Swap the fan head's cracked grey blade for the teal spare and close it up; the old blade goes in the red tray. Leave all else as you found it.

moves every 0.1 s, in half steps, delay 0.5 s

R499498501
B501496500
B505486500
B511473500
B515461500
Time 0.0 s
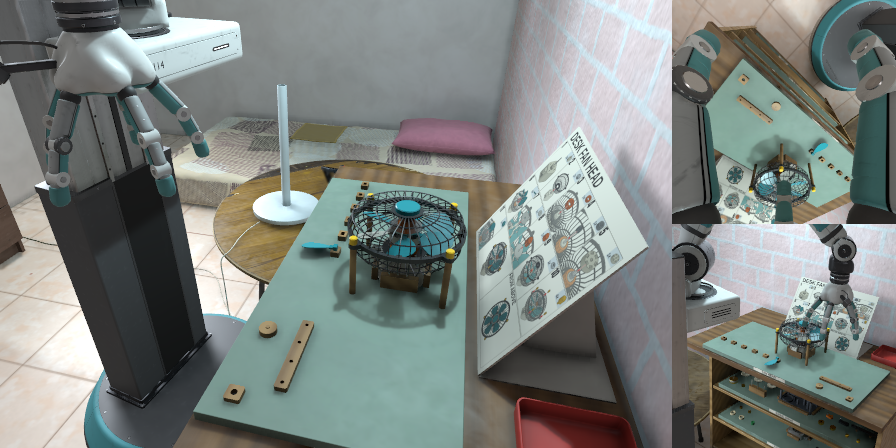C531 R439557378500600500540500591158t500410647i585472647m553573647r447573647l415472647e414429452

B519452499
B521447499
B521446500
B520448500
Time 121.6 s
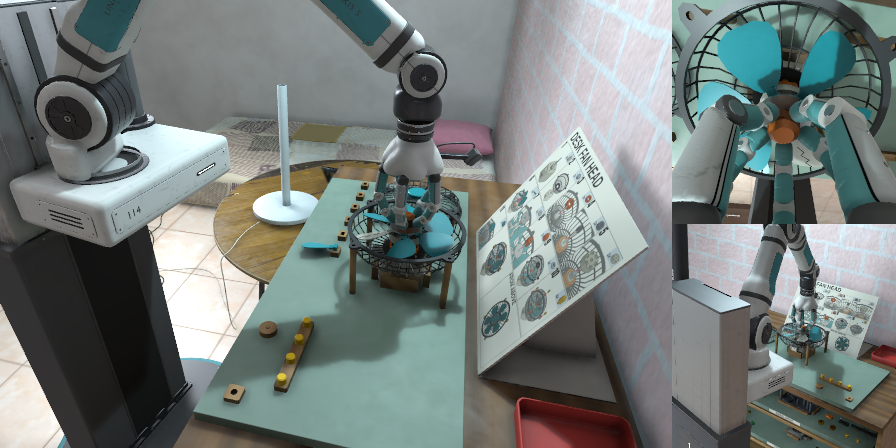C531 R533605430500600500414500449027t500478647i521493648m512517647r487518648l480493648e450483432

R496496498500396500500
R496496498500396500500
R496496498500396500500
R496496498500396500500
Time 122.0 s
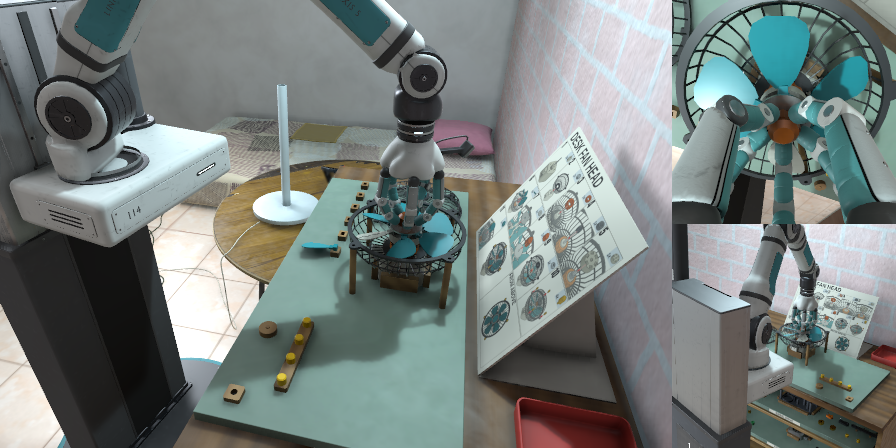C531 R533606430500600500453500412024t500480647i519494647m511516647r487517647l481494647e450483432

R496496498500396500500
R496496498500396500500
R497498500500396500500
R499498499500396500500
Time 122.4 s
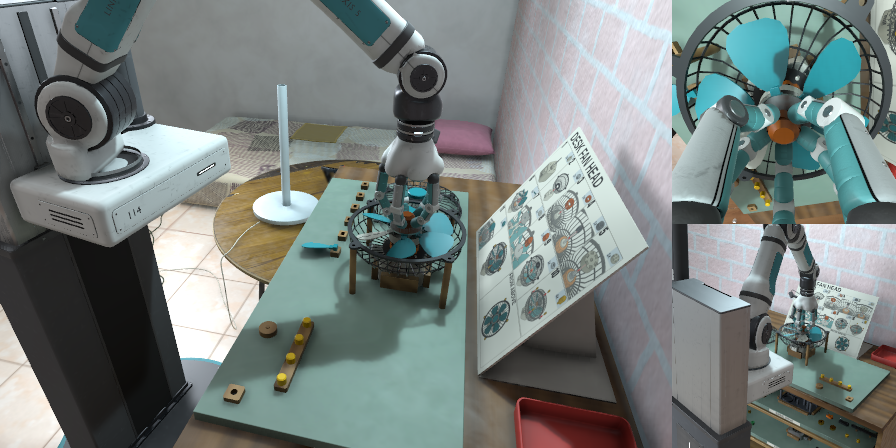C531 R533606430500600500531500405024t500480646i519494647m511516646r488517647l481494647e450483432

R497496497500396500500
R497498497500396500500
R497498497500396500500
R496498498500396500500
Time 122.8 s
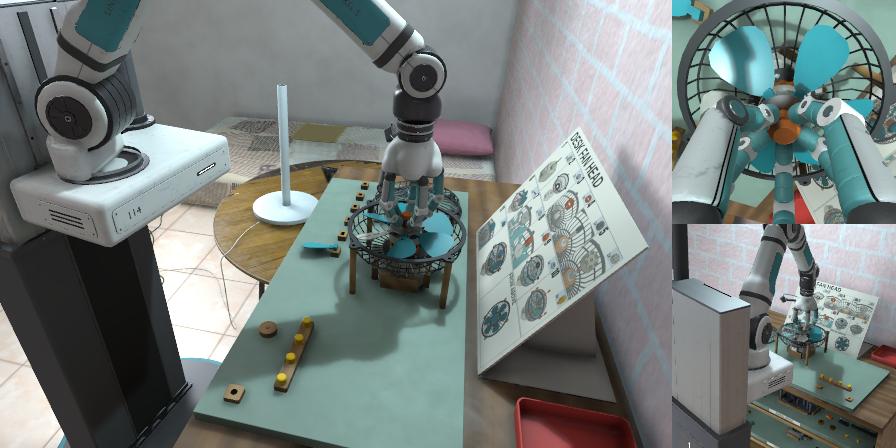C531 R533606431500600500594500465024t500480646i519494647m511516646r488517647l481494647e450483433

R497498500500398500500i478508486m488480486r513480486l522506486
R497498500500398500500
R497498497500396500500
R497498497500396500500
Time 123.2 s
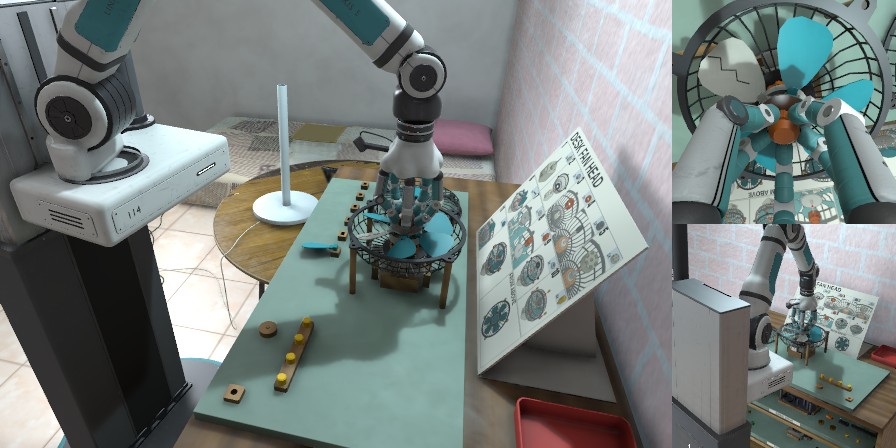C531 R533606430500600500594500533024t500480646i519494647m511516646r488517647l481494647e450483432

R497498500500396500500
R497498500500396500500
R497498497500396500500
R497498497500396500500r515481486
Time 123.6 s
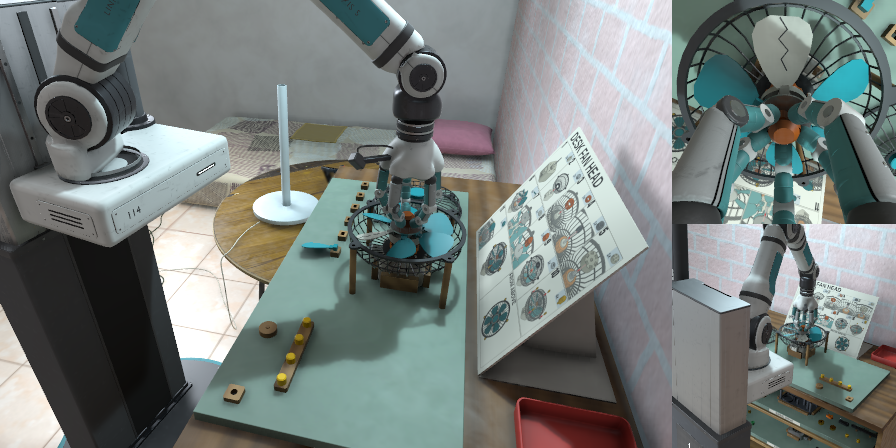C531 R533606430500600500543500590024t500480646i519494647m511516646r487516647l481494646e450483432

R497498500500396500500
R497498500500404500500
R497498500500440500500
hold
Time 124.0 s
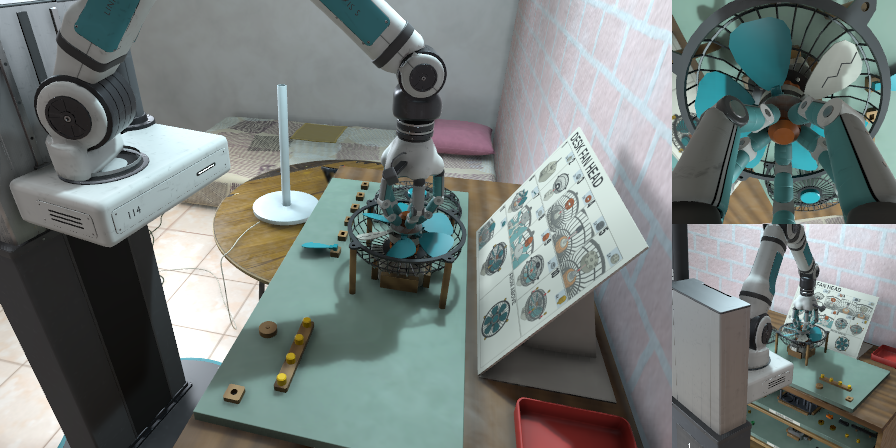C531 R533606430500600500466500594024t500480646i519494647m511516646r487516647l481494646e450483432

hold
hold
R499496499
R499494499
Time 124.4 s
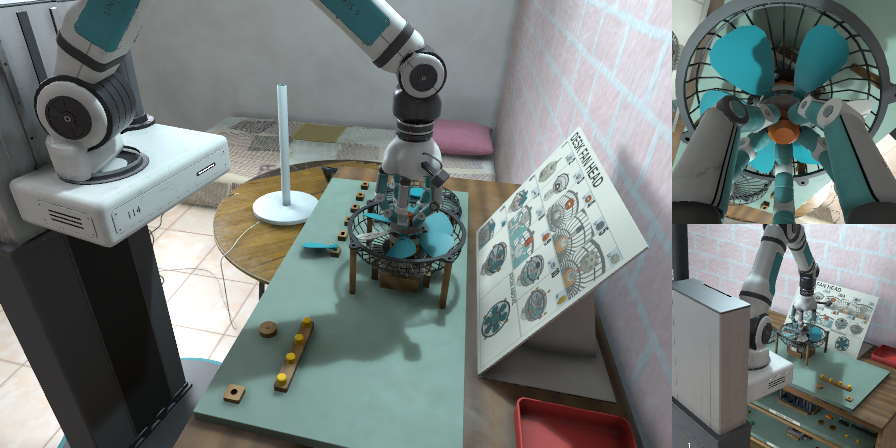C531 R533605430500600500416500554024t500480646i519494647m511516646r488517647l481494646e450483433

R497492497
R496492498
R497494500
hold
hold
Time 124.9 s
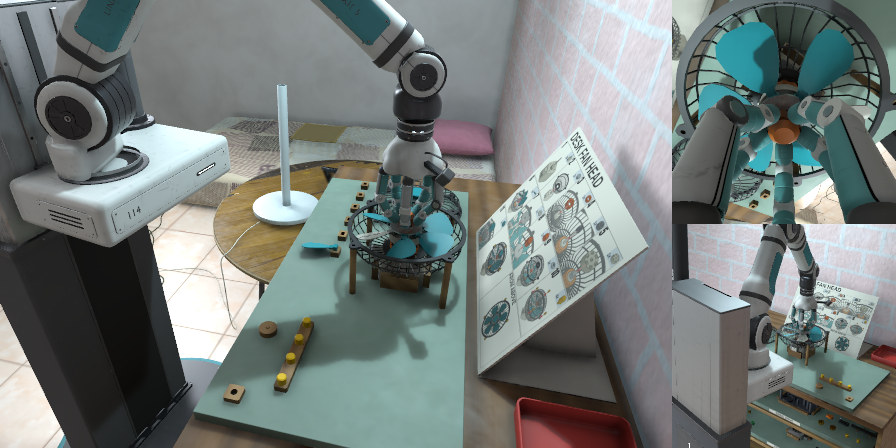C531 R533605430500600500415500553024t500480646i519494647m511516646r488517647l481494646e450483433

hold
R496480487500506500500
R493466468500518500500i479509487m489479486r514481486l522505487
R489476434500538500500
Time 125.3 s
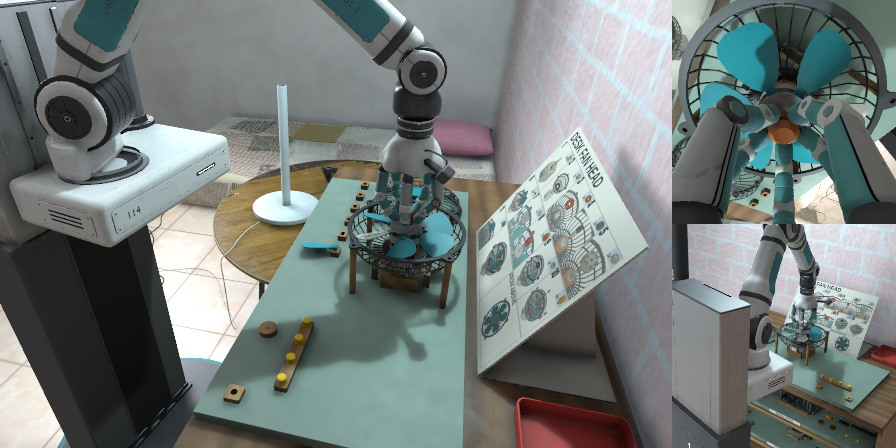C531 R533604430500600500415500553024t500480646i519494647m511516646r488517647l481494646e449483433

R485496403500558500500
R486504389500568500500
R486506386500570500500
R485506387500568500500
R484512390499566499500
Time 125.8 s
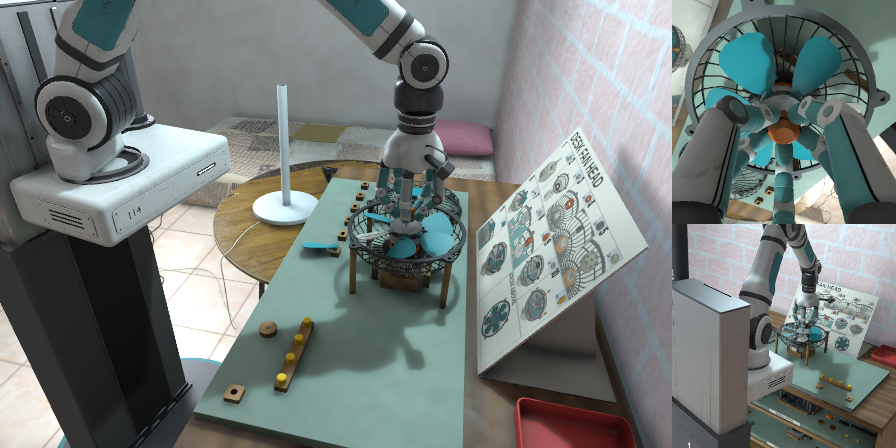C531 R532600426500600500421500561024t500480646i519494647m512516646r488517646l481494646e447481430

R487536402497560500500
R488562422499548501500
R493588453500530500500
R497602479499512499500
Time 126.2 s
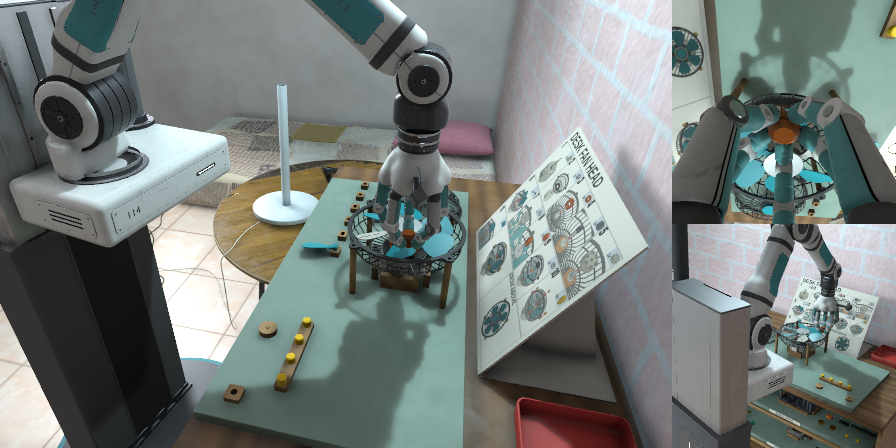C531 R529601401500600501462499592024t500480646i519494647m512516646r488517646l482494646e447483421

R496596496
R497576500499500499500
R497550500
R497526500
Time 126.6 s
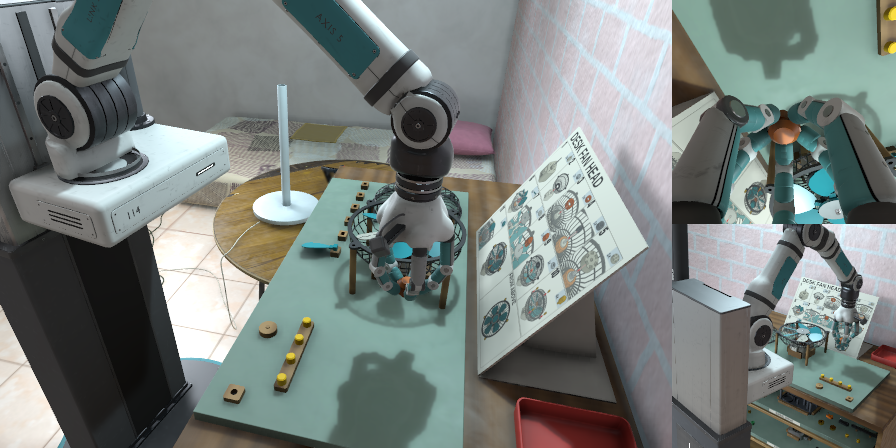C531 R527612381499600501502499600024t500480646i519494647m512516646r488517646l482494646e453489412

R497508500
hold
hold
Rt500508496i489505494m494489494r507490494l512503494
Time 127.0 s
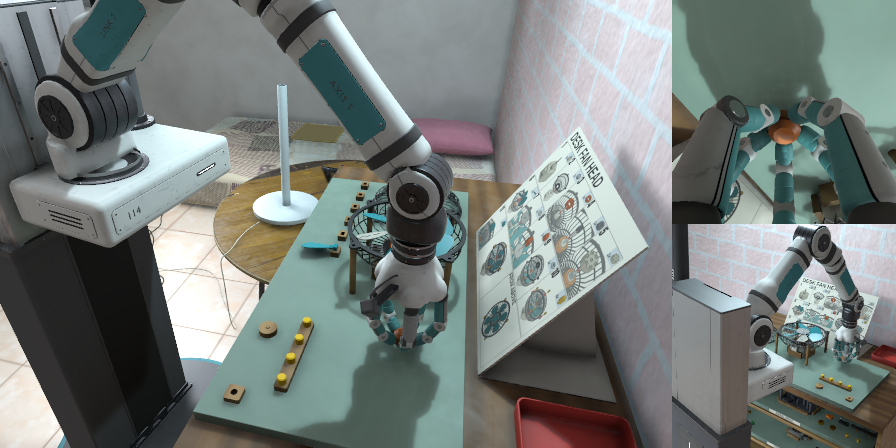C531 R527632380500600500505500600024t500480646i519494647m512516646r488517646l482494646e461497408

Rt500501500i499500500m500499500r500499500l501500500
Rt500499500i501500500m500501500r500501500l499500500
hold
R497500500t500499499i500500499m500500499r500500499l500500499
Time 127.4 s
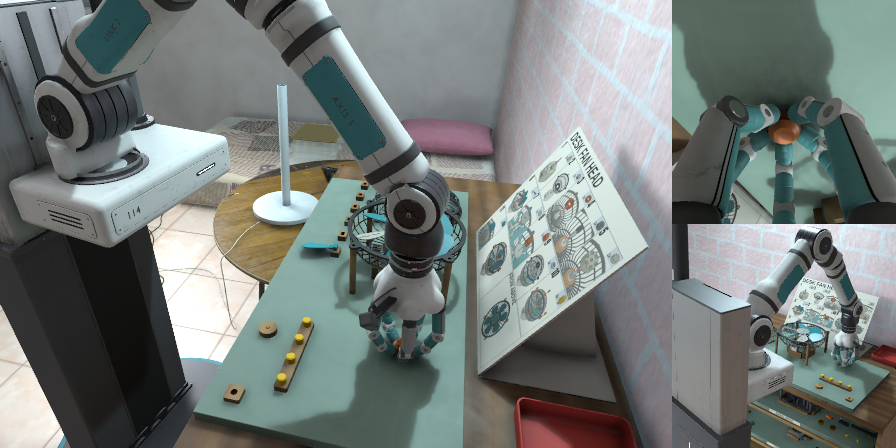C531 R527634380500600500505500600025t500480647i520494647m512516647r488517647l481494647e461498408

Ri501500499m501500499r499500499l499499499
Rt500495499i505499499m503504499r497504499l495498499
Rt500494500i506498500m504505500r497505500l494498500
Rt500496500i504499500m503504500r498503500
Rl498499501
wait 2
R499474499t500496500i504499500m502504500r497504500l496499499
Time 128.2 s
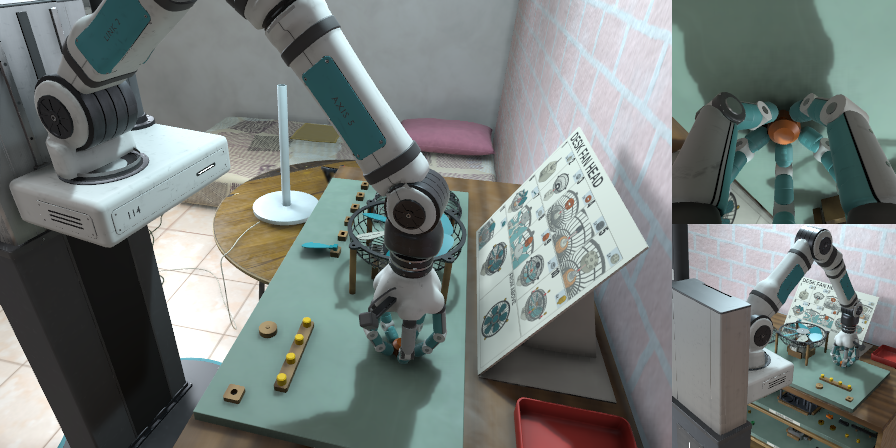C531 R527634380500600500505500600033t500475646i523493646m514519646r485520646l477493646e461498408

R499448499t500492500i507497500m504506500r495506500l493498499
R497422500t500490500i510497500m506509500r494509500l490497499
R497406503500502500500l492498500
R501400516500506500500
R501406531501512501500i502499500
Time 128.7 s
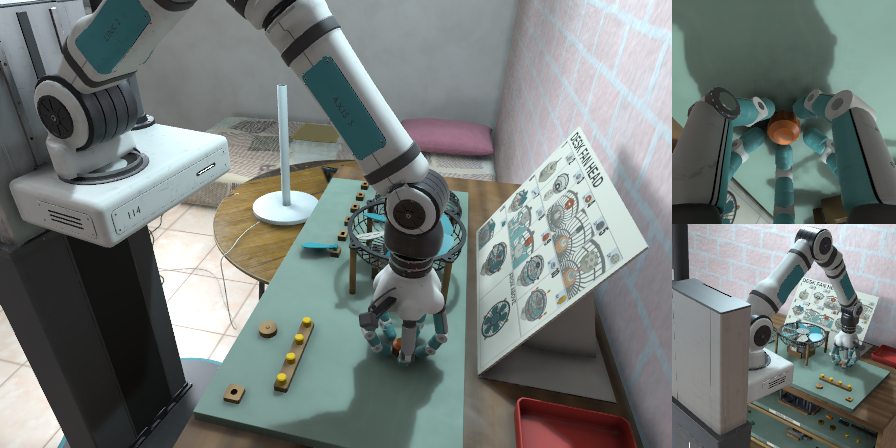C531 R527633380500600500505500600039t500472646i526492646m516522646r484522646l474491647e460497408

R504424555501522501500
R507444577500532500500
R509466594500538500500
R509480600500540500500
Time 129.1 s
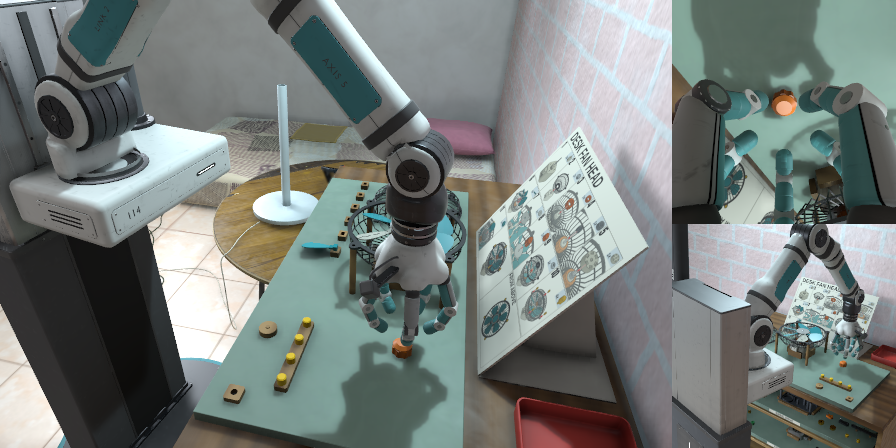C531 R527615381500600500507500600059t500462646i535489646m522530646r478530646l465489646e452488413

R509488600501542501500
R509490600503542500500
R508490598501540499500
R507492591500538500500
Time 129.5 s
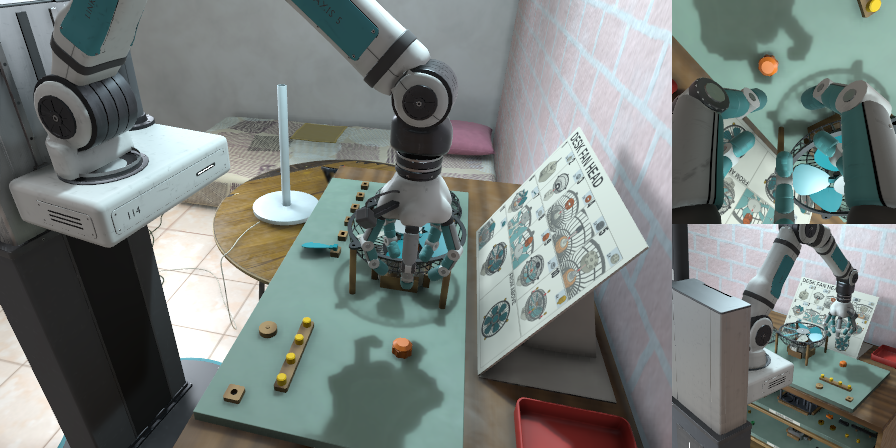C531 R529600395500600500526500597061t500462646i536488646m523531646r478531646l464488646e446482421

R504502564500528500500
R502512536501516499500
R499510514
hold
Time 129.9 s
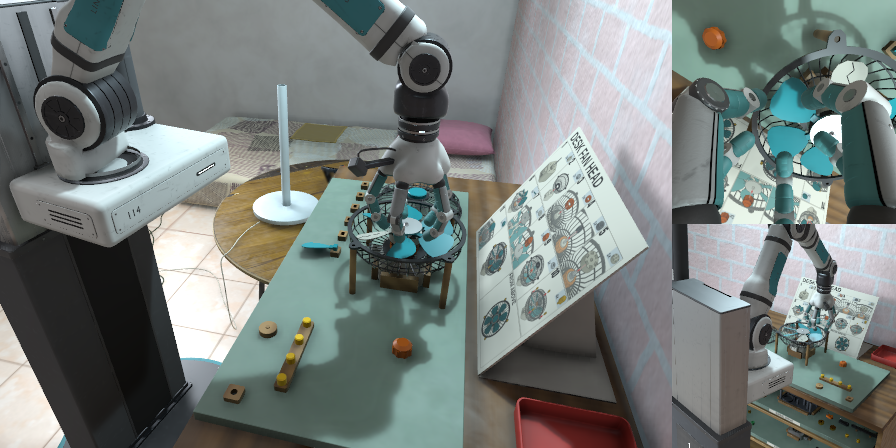C531 R531598418500600500555500584061t500462646i537488646m523532646r478532646l464488646e445481429

hold
R499520499
R500540500
R500540500
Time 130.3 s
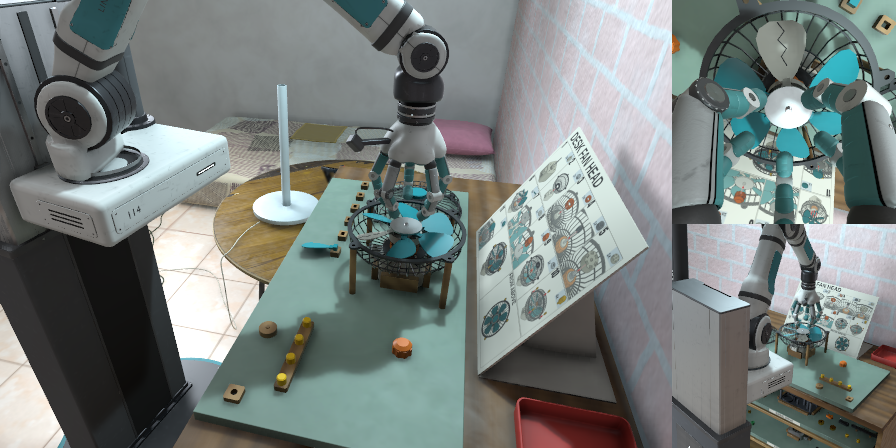C531 R533599430500600499569500572061t500462646i537488646m523532646r478532646l464488646e447481433

R497526500
R497512500
R497502500
hold
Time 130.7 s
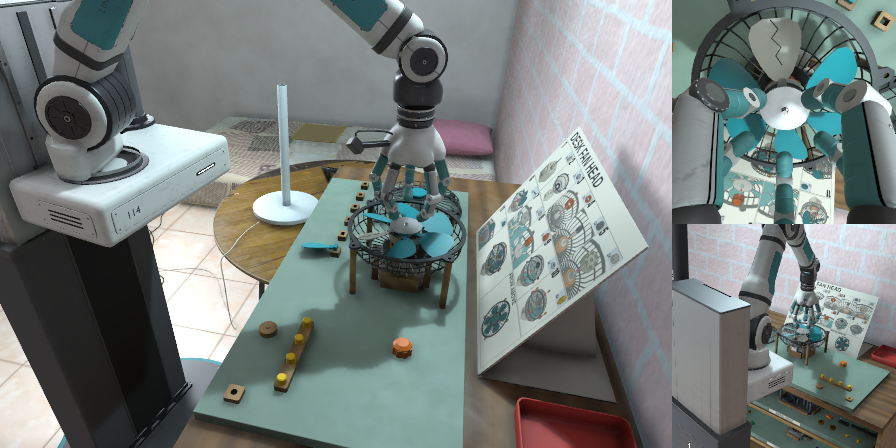C531 R533603430500600500569500573061t500462646i537488646m523532646r478532646l464488646e449483432

hold
Rt500502500i497501500m499498500r501498500l502500500
Rt500504500i496501500m498496500r502496500l504501500
hold
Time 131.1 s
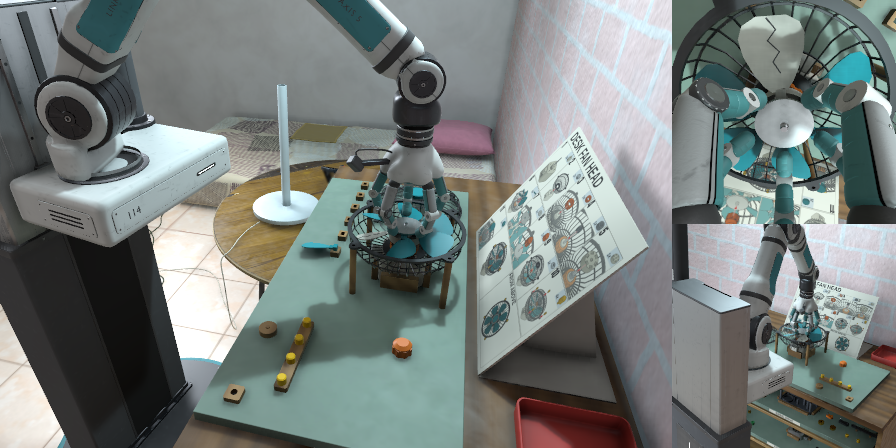C531 R533608431500600500569500573061t500462646i536488646m523532646r478532646l464488646e451484432

Rt500504500i496501500m498497500r502497500l504501500
Rt500504500i496502500m497497500r502497500l504501500
Ri496502500m497497500r502497500
Rt500499500i501500500m497497500r503497500l504501500
Rt500501500i498501500m499499500r501499500l501501500
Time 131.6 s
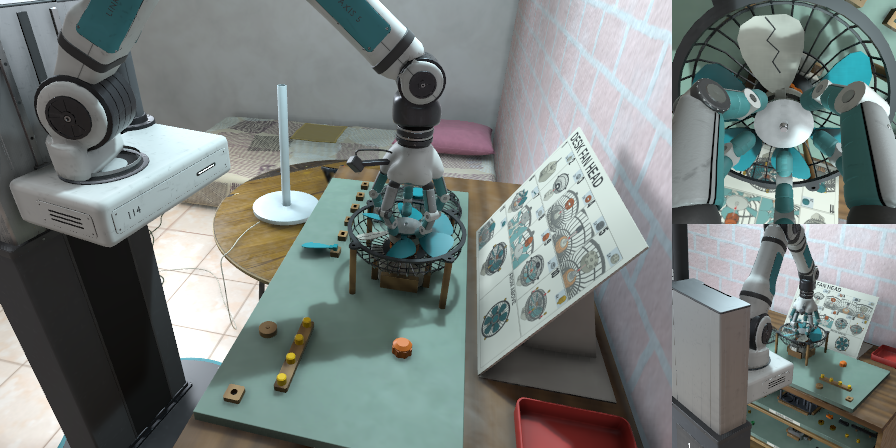C531 R533608431500600500569500573056t500465646i534489646m521529646r479529646l466489646e451484432

Rt500504499i493502498m497495498r503495498l505502498
Rt500505498i492503497m496495497r504495497l506502497
Rt500506498i492503497m496494497r504494497l507502497
Ri492503496m496494497r505494497l508503497
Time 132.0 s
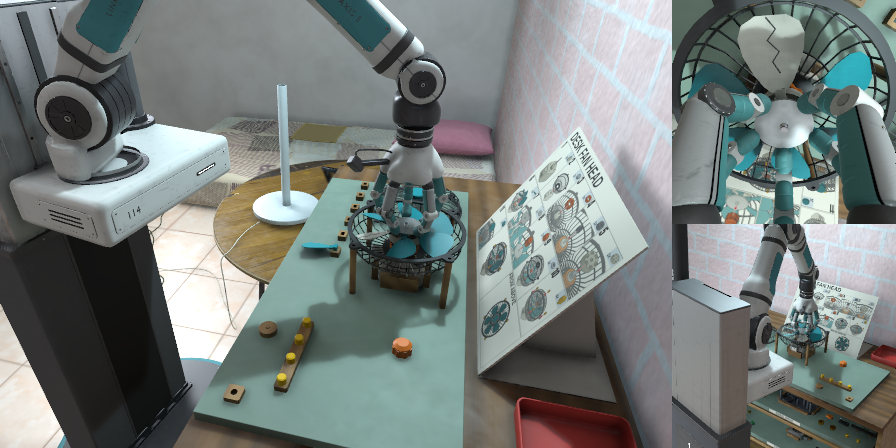C531 R533608431500600500569500573049t500468646i531490647m519526646r481526646l469490646e451484433

Ri492503497
hold
hold
hold
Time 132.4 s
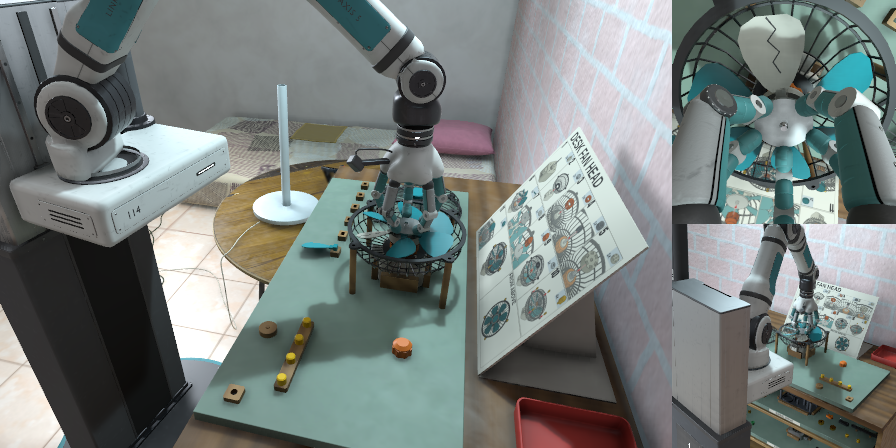C531 R533608431500600500569500573043t500472645i529491646m518524646r482524646l471490646e451484433

R496492498
R496482498
R497472500
R497470500
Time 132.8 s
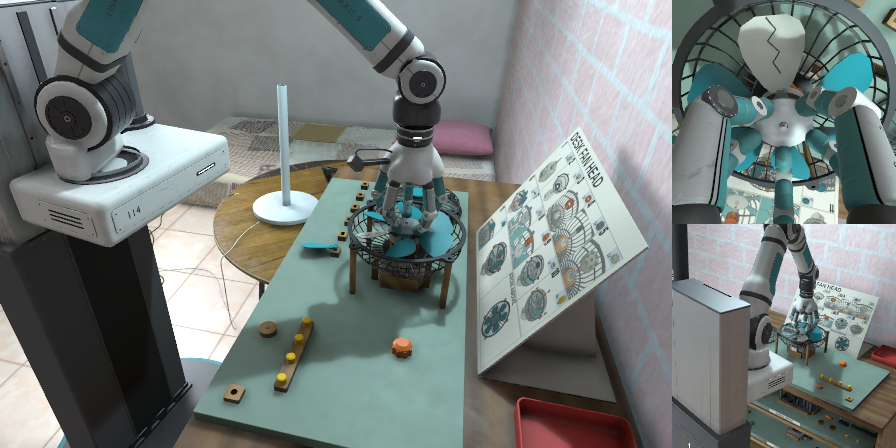C531 R533608431500600500569500573043t500472645i529491646m518524646r482524646l471490646e451484433

R499480499
hold
R499498499501502501500
hold
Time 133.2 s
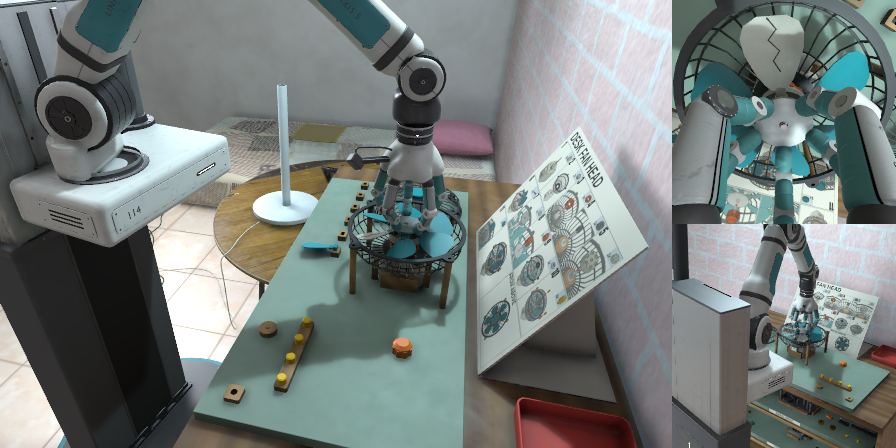C531 R533606431500600500569500573043t500472645i529491646m518524646r482524646l471490646e449483433

R496498498500500500500
R494498497
R487490482500506500500
R477482459500514500500
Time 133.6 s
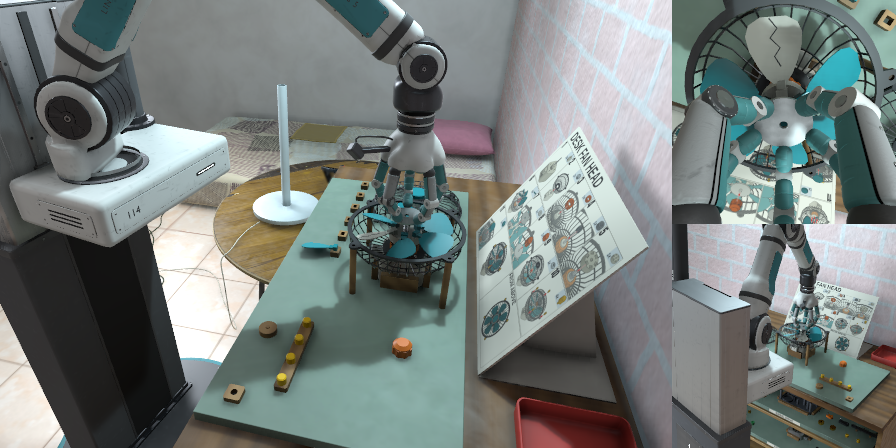C531 R533602431500600500569500572043t500472645i529491646m518524646r482524646l471490646e448482432

R461488430500522500500
R449498411500528500500
R444502402500530500500
R443504401499532499500
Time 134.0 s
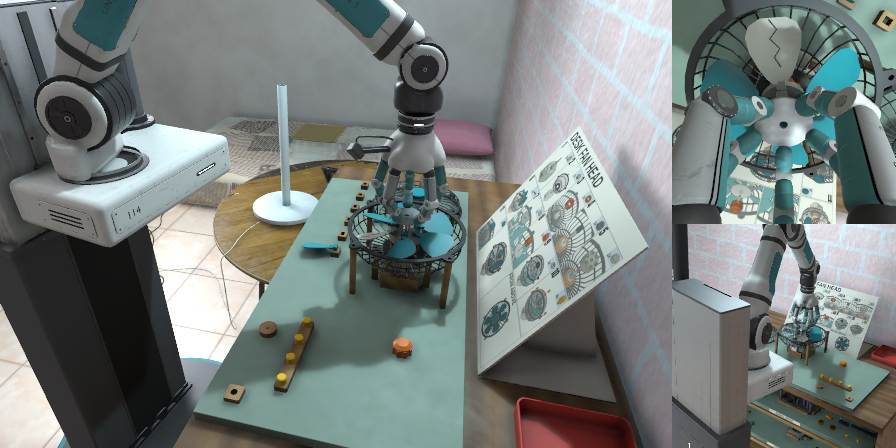C531 R532602430500600500570500572043t500472645i529491646m518524646r482524646l471490646e447482432

R444506399499532499500
R445512404500530500500
R452534414499528501500
R458562430499524501500
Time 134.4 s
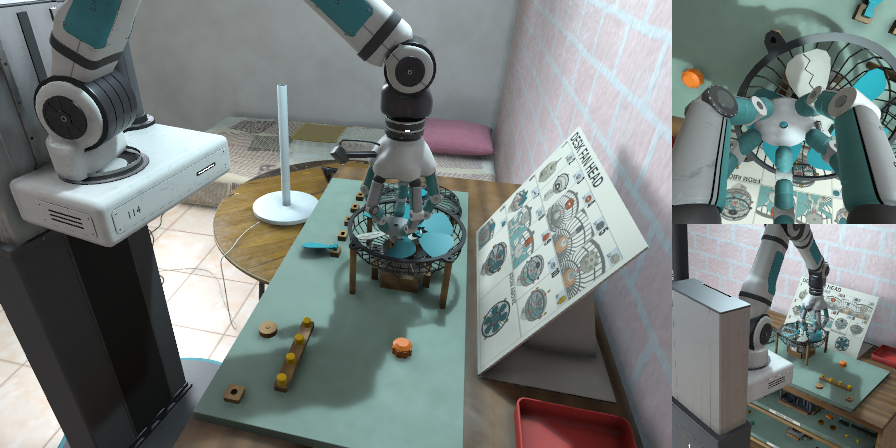C531 R524601414500600501581500558043t500472645i529491646m518524646r482524646l471490646e441479426

R475588458499514501500
R488600481
R496596496
R497578500499500499500
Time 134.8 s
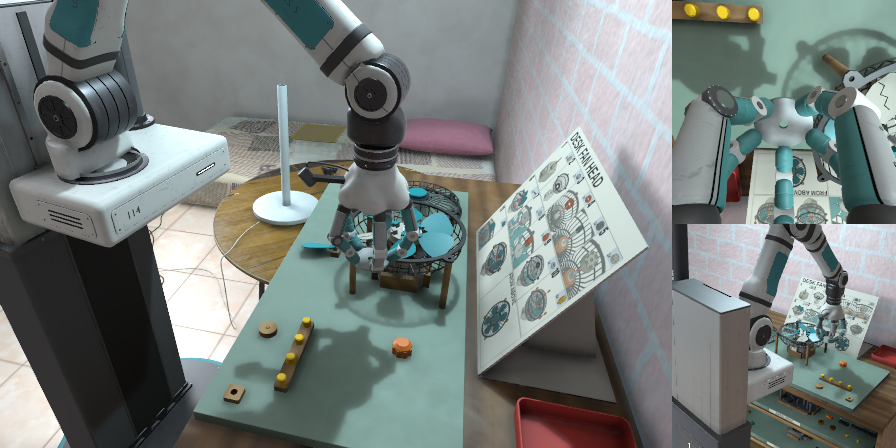C531 R512604392501600501593499537043t500472645i529491646m518524646r482524646l471490646e438478419

R496550501
R496524501
R499508501
hold
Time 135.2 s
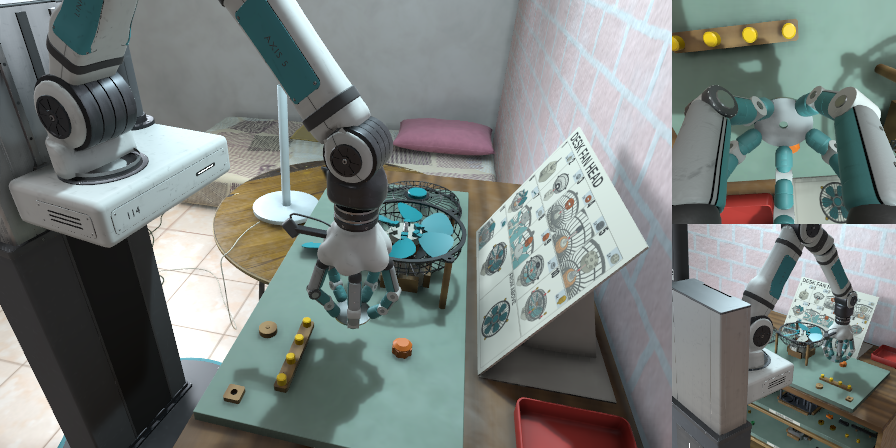C531 R508624384499600500596501529043t500472645i529491646m518524646r482524646l471490646e448486411

R499498499
hold
Rr504494498
Rt500500499i496501498m498498499r502497499l504502499
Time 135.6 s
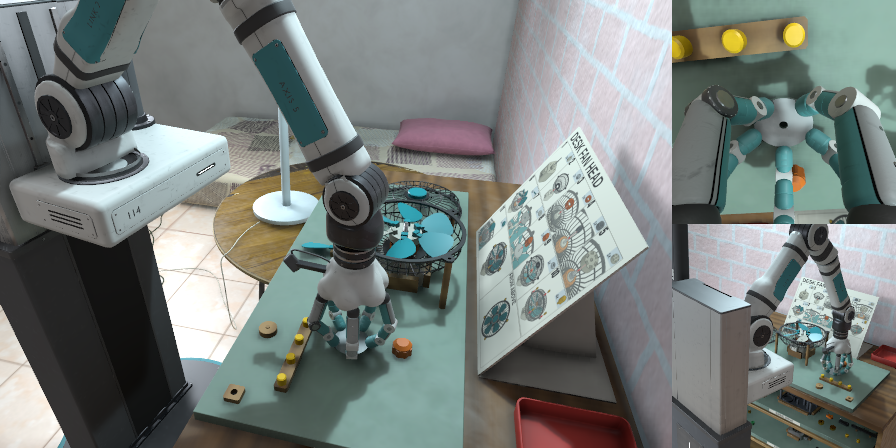C531 R507634384500600500596500529043t500472645i529491646m518524646r482524646l471490646e452489410

Rt500494501i503499500m502503500r498503500l497499500
Rt500490502i508497501m505507501r495507501l492498501
Rt500490502i509497501m506508501r494508501l491498501
Rm504506501r496506501
Rl497499500
Ri501500500
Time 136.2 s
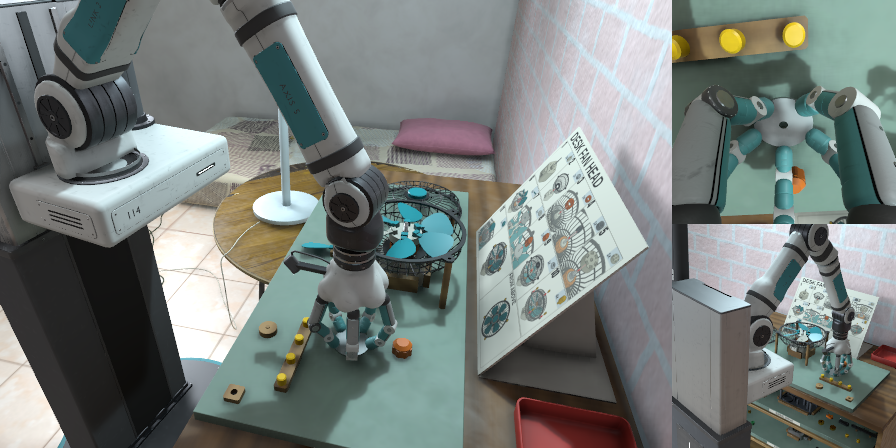C531 R508634384500600500596500529043t500471645i529490646m518524646r482524646l471490646e452489410

hold
hold
R497476500
R497456500
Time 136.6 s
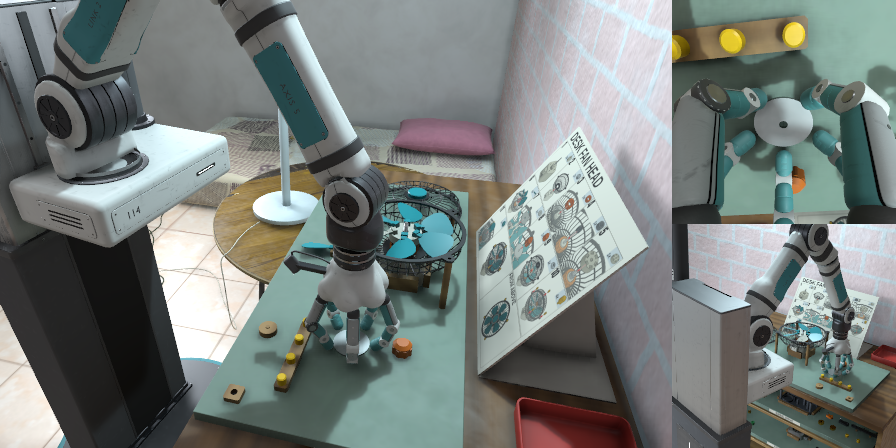C531 R508634384500600500596500529062t500461647i537488647m523531646r477532647l463488647e452489410

R497452500
R499460499
R499476499
hold
hold
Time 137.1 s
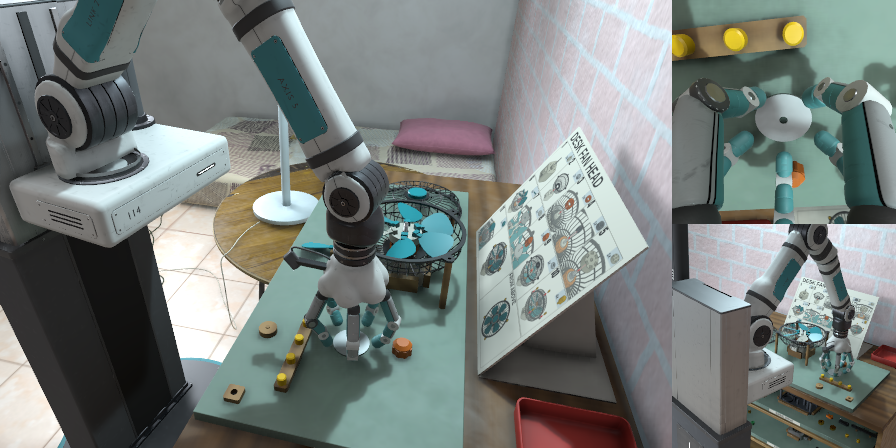C531 R508629384500600500596500529063t500460647i538488647m523532647r477532647l462488647e449487411

hold
Rt500493502i511497502m504506502r496506502l490497502
Rt500476504i535489502m514519504r486519504l465488503
Rt500465502i554483496m523531502r477532502l446482496
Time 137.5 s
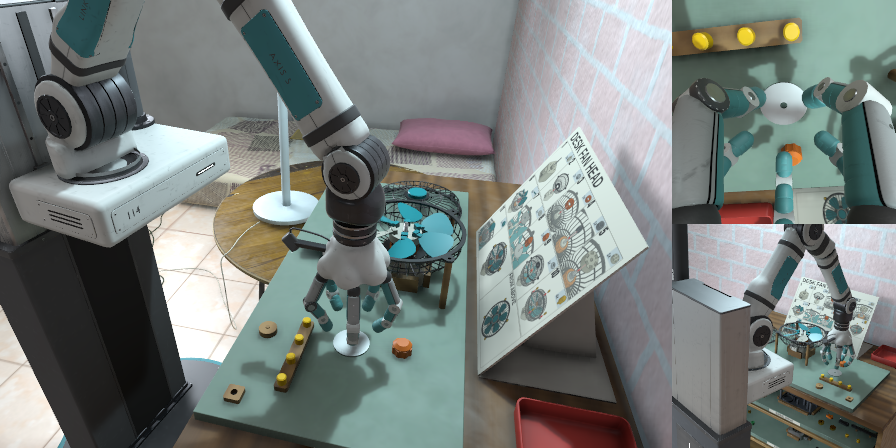C531 R508624384500600500596500529063t500460647i538488647m523532647r477532647l462488647e447484412

Rt500461498i556482486m524533498r476533498l444482486
Rt500473496i538487484m517524496r483524496l463488484
Rt500484496i517494490l482494490
Rt500494498i512496491l488496491
Ri509497492l491497493
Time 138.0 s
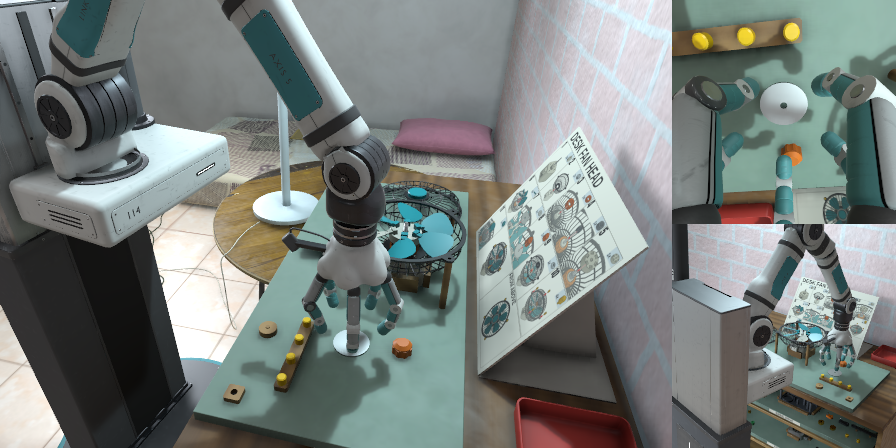C531 R508624384500600500596500529106t500439651i568478650m536549651r465549651l432478651e447484412

hold
R497494500t500505500m500499499r500499499l496499496
R499474501t500510500m497496499r503496499
R500448503t500512500m496494500r504493500
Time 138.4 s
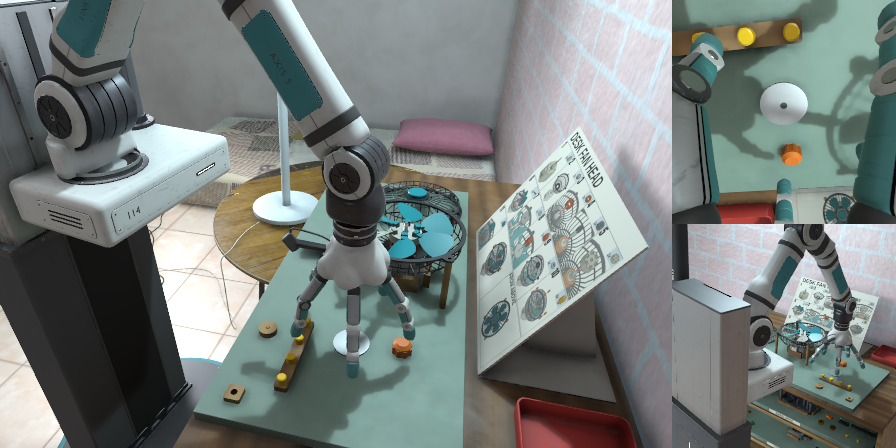C531 R508624384500600500596500529158t500411647i606466635m552572647r448572647l393465634e447484412

R504424513t500510500m494493500r505492500
R511414530501500499500t500507500m494492500r506492500
R523426555502500496500t500505500m494491500r506492500
R532444574t500504500m494491500r507492500
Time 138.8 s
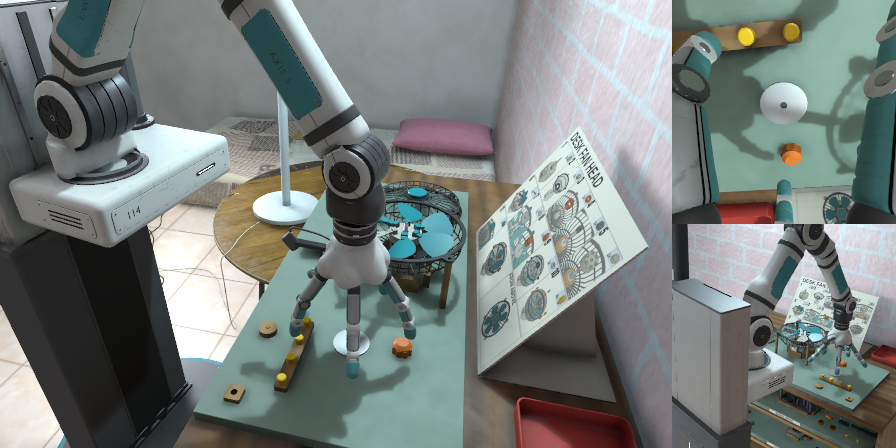C531 R508620384500600500596500529153t500418647i609465633m550569647r450569647l390464632e445483413

R538466587500500497500t500505500m494491500r507491500
R541482593502500496500t500506500m493491500r507491500
R539488594503500494500t500507500m493491500r506491500
R538490593503500494500t500507500m493491500r506491500
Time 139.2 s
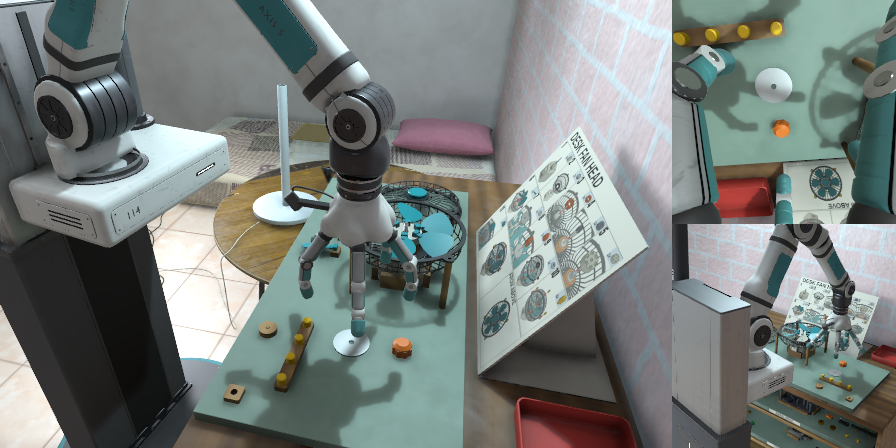C531 R511605391502600500596498528133t500427647i609465633m544561647r456560647l390464632e437477420

R538500590t500507500m493490500r507491500
R534512580503500497500t500508500m493490500r507490500
R520526549503500497500t500508500m493490499r507490499
R506532519t500508500m493490495r507490495
